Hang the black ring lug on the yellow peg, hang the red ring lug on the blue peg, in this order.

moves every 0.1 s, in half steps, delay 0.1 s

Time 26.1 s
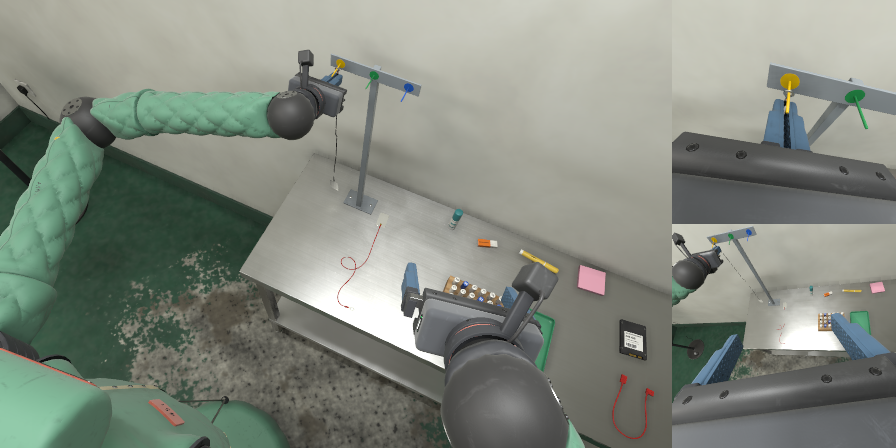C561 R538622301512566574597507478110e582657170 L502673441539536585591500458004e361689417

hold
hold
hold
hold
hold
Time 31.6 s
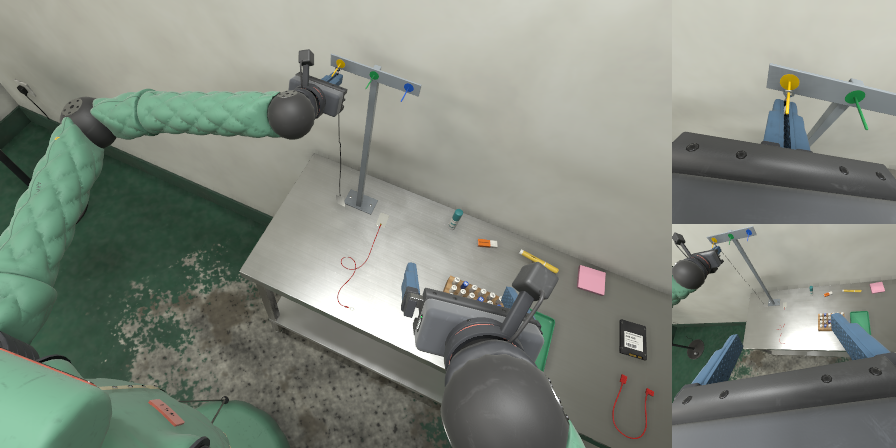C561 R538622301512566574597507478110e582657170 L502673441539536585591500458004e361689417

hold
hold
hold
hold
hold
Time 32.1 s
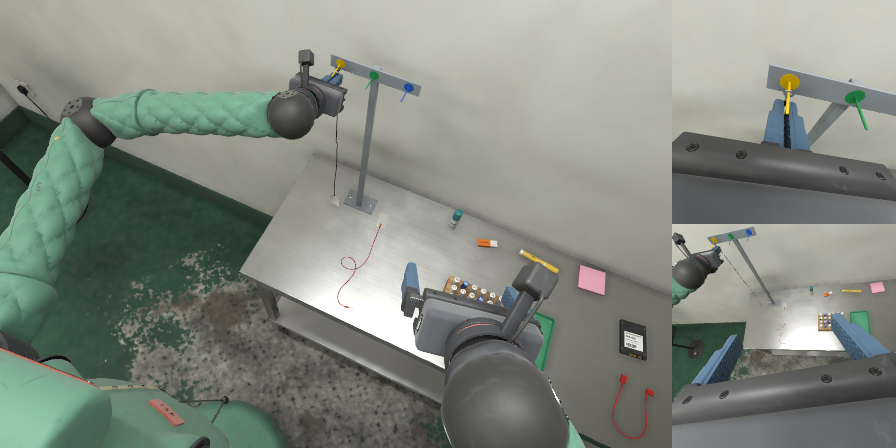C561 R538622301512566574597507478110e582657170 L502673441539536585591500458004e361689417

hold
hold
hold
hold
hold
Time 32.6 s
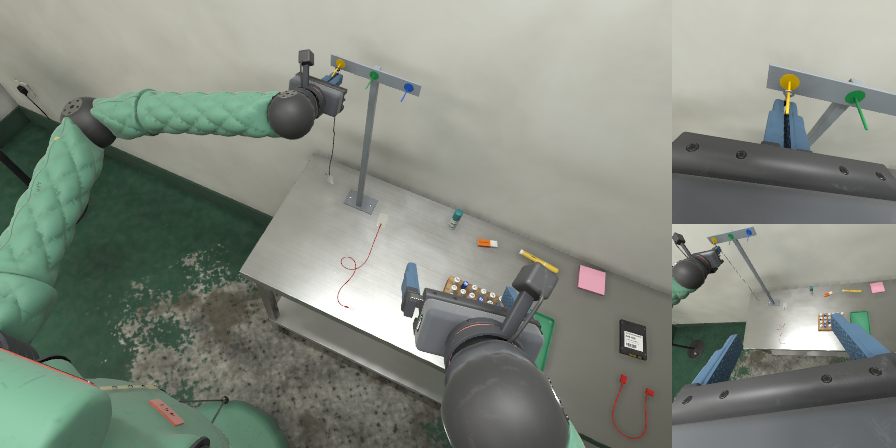C561 R538622301512566574597507478110e582657170 L502673441539536585591500458004e361689417

hold
hold
hold
hold
hold
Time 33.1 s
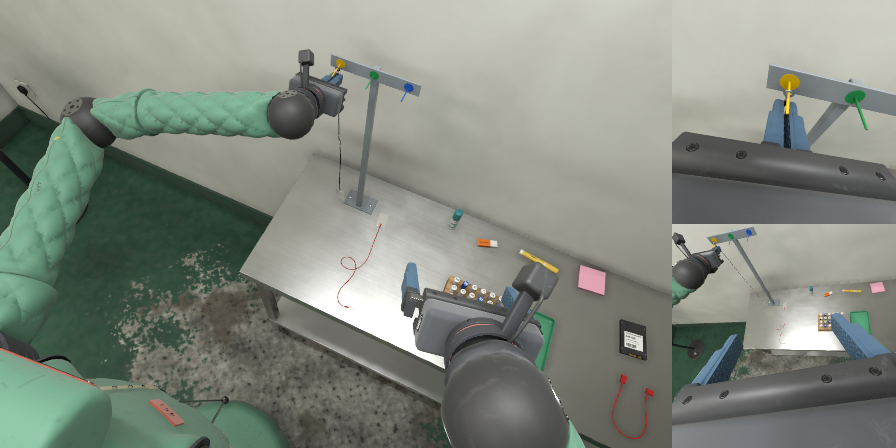C561 R538622301512566574597507478110e582657170 L502673441539536585591500458004e361689417

hold
hold
hold
hold
hold
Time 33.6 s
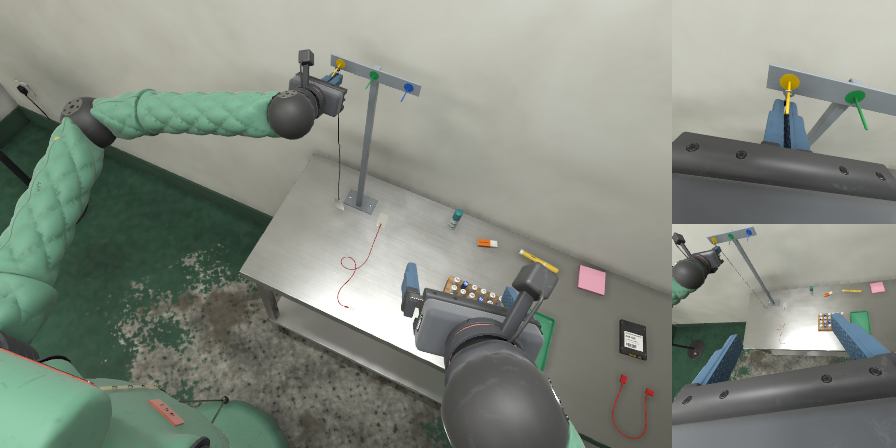C561 R538622301512566574597507478110e582657170 L502673441539536585591500458004e361689417

hold
hold
hold
hold
hold
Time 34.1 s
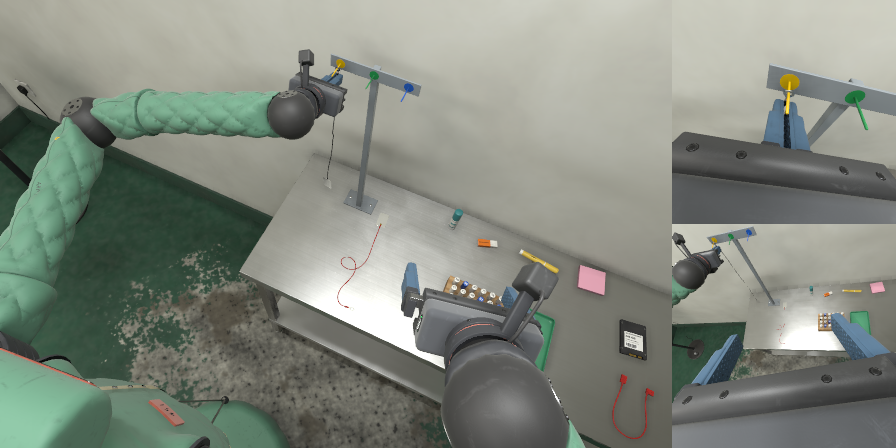C561 R538622301512566574597507478110e582657170 L502673441539536585591500458004e361689417

hold
hold
hold
hold
hold
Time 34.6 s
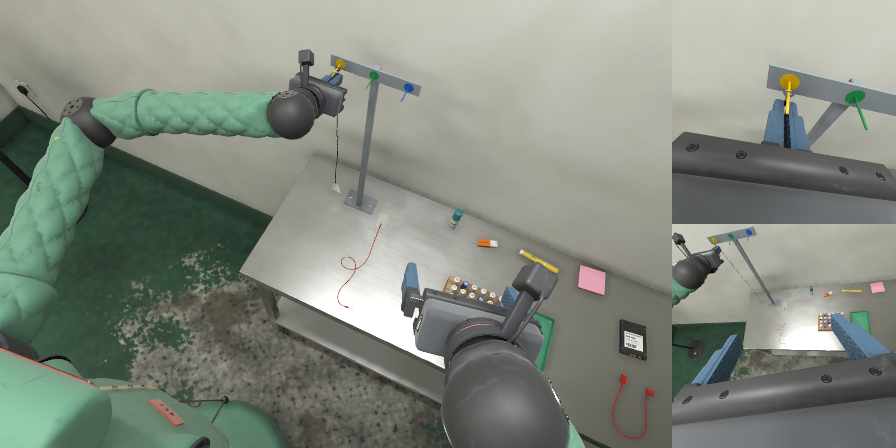C561 R538622301512566574597507478110e582657170 L502673441539536585591500458004e361689417

hold
hold
hold
hold
hold
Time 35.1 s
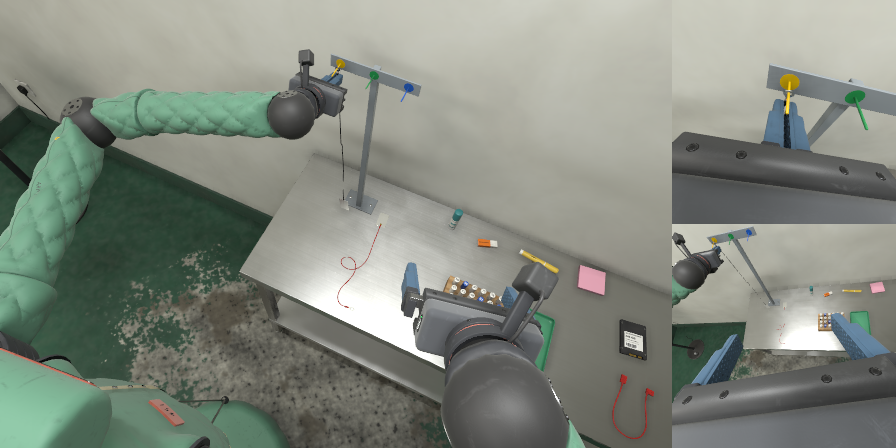C561 R538622301512566574597507478110e582657170 L502673441539536585591500458004e361689417

hold
L497496499499500498522
hold
L496496499500500500500
hold
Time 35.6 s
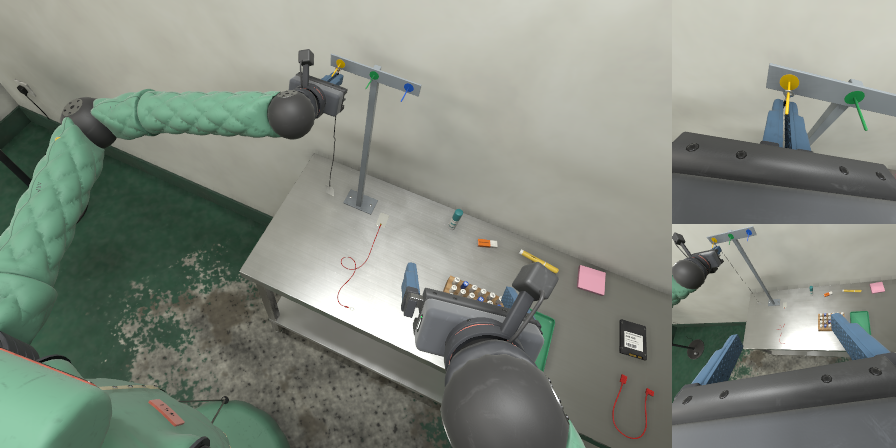C561 R538622301512566574597507478110e582657170 L502672441540536585591500458026e361689417

hold
hold
hold
hold
hold
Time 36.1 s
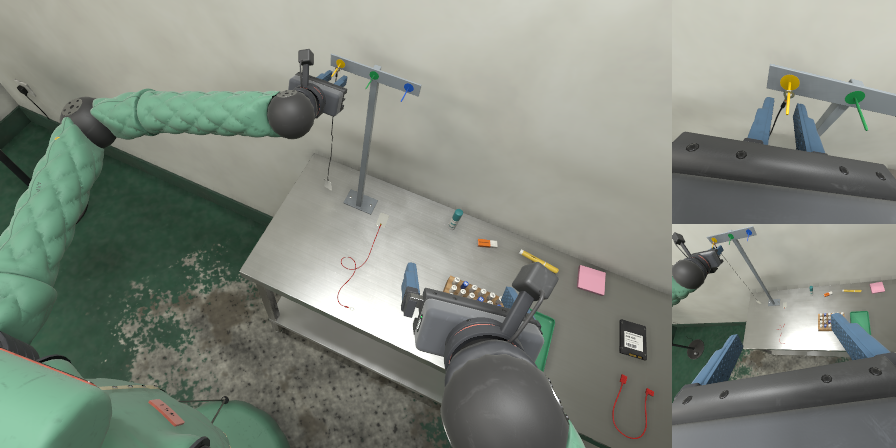C561 R538622301512566574597507478110e582657170 L502672441540536585591500458026e361689417

hold
hold
R494516508497502505460 L489498480
R490540520496504512460 L478498459
R485570532494506521460 L463498432
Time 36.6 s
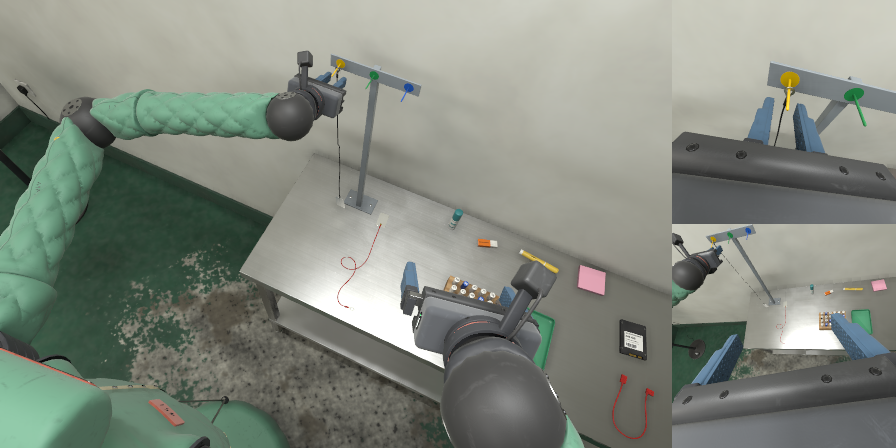C561 R538625302511567573597509477109e582657170 L501673439540536585591500458026e361689417

R484588541492508528460 L450498413498500501500
R483600545489508531460e511514515 L438502402491500503500e475474500
R482602548487510532469e513510521 L428508404482500508500e465454501
R481602544487512532500 L412512417478500511500e451464499
R481602544487512530500 L403520435478500511500e440476497
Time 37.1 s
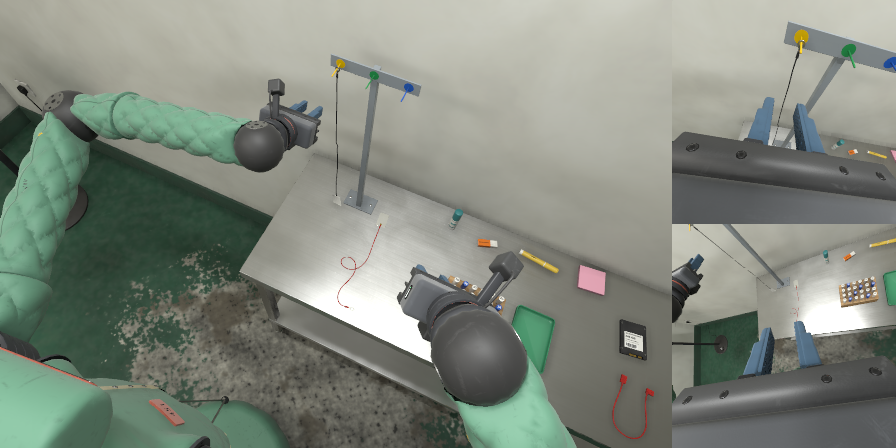C561 R534651314497575566589532467027e585661175 L484675415538545581590500457026e351684417

R481604544485512530500 L392524453478500509500e413470493
R481604544485512530500 L385526464480500509500e404484489
R481604540484514528500 L383530477482500508500e401510486
R483602539484516528500 L386530485485500507500e400524483
R483604539484516528500 L384530492487500506500e387526476
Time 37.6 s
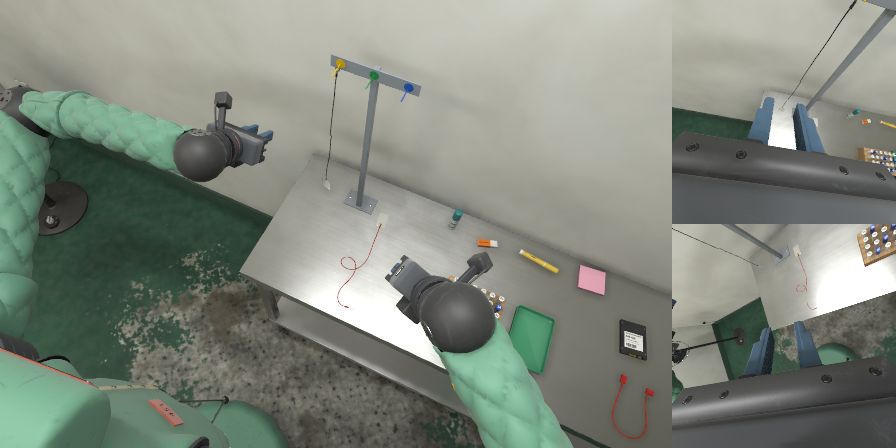C561 R530679326484581556573548451027e586656181 L457682407535559573590499457026e326682414

R483602537483516526500 L387532497487500506500e387524470
R484604535481518525500 L394528499489498506500e396520467
R484604535479518526500 L408524501491498505500e403516467
R484606535479520526500 L431518502
R483606533481520525500 L456510500496500501500
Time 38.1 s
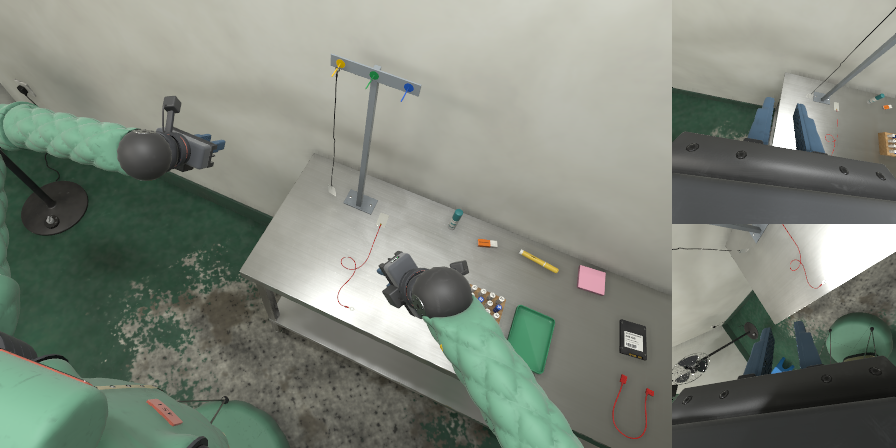C561 R527706335472585545552553433027e587643194 L433689407532566568591500458026e300686406

R483608531478520524500e509460598 L479502499
R484606528478520524500 L491500499498500501500
R484606528478522524500
R483606526478524522500
R482604523475524521500
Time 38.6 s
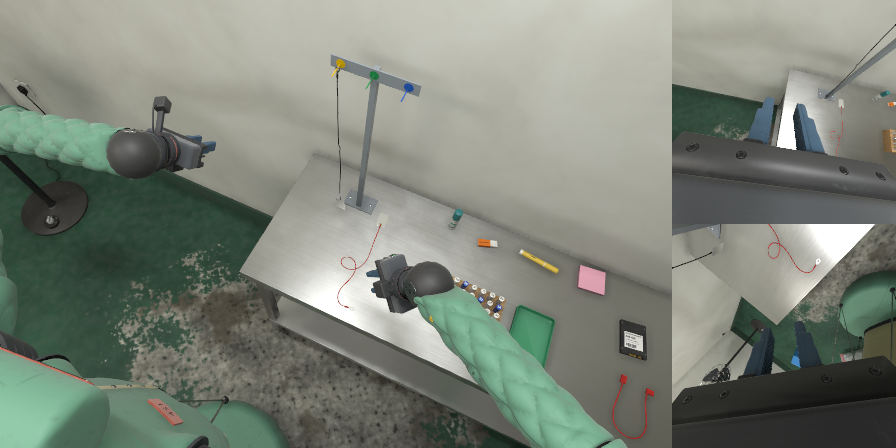C561 R523732343462585536529547417027e588636213 L430690407532567567591500458026e297687404

R481604519475524521500e509512617
R483602518477524518500e511526610
R482602516477524518500e507532611
R484600516476524516500e506540608
R485600513473526515500e506548601
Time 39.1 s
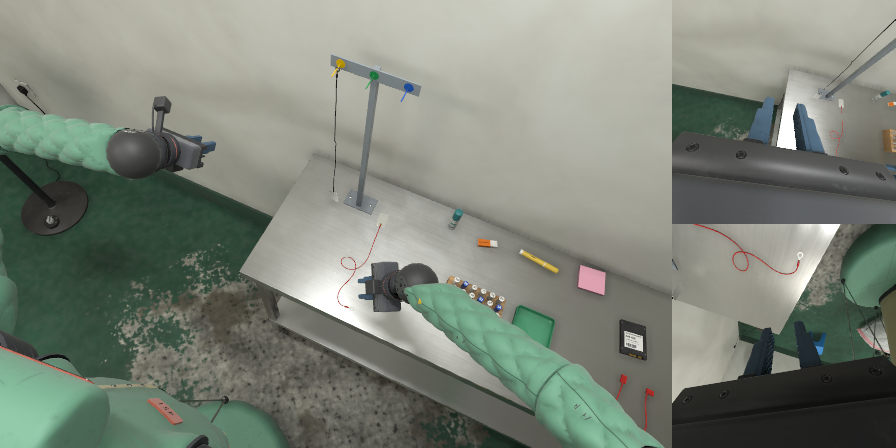C561 R519763349453585524500528404027e590640245 L430690407532567567591500458026e297687404

R484598509473526515500 L497496499
R484596508475526514500
R487586504478524511500
R486576502480520509500
R489552499485516507500
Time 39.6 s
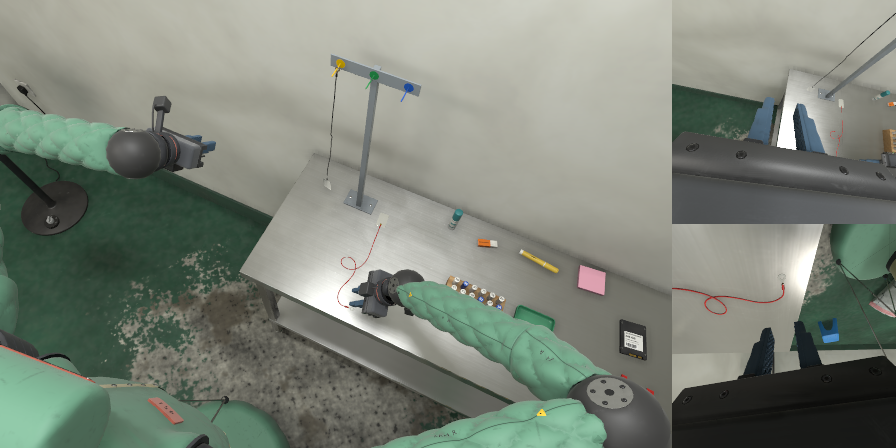C561 R516785351448583517479507403027e591649262 L430690407532567567591500458026e297686404

R494534500491510505500
R497514499494506502500
R497504499498502501500
hold
hold
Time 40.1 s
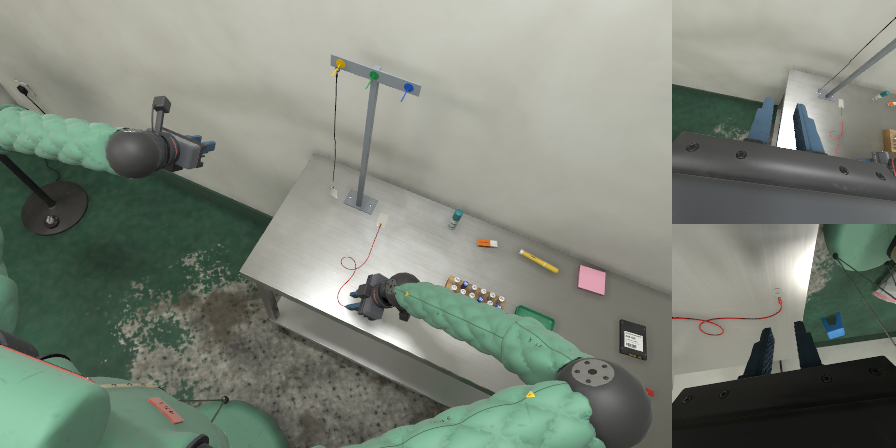C561 R514792351446583515472499404027e590655268 L430690407532567567591500458026e297686404

hold
hold
R499494498
R499494496
R499494496 L499498496
